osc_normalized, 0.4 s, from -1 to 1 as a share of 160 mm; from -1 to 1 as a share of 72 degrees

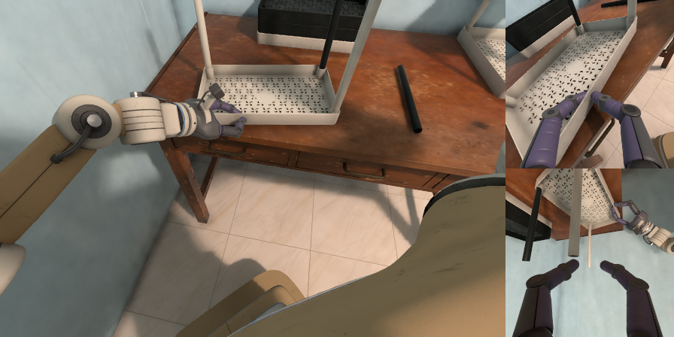R 348 -416 300, 76 32 -56, -37 93 2, 32, tips 0 -25 146, 0 24 146. L 476 -243 28, 17 -84 -51, -96 -2 -29, 2, tips 0 9 145, 0 -9 146. Camera 115 -43 403, 48 -32 -82, -55 -83 0

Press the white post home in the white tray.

[0.019, -0.010, -0.080, 0.000, 0.000, 0.000, 0.49, 0.000, 0.000, 0.000, 0.000, 0.000, 0.000, 0.000, 0.000, 0.000, 0.000, 0.000, 0.000, 1.00, 0.000, 0.000, 0.000, 0.000, 0.000, 0.000]
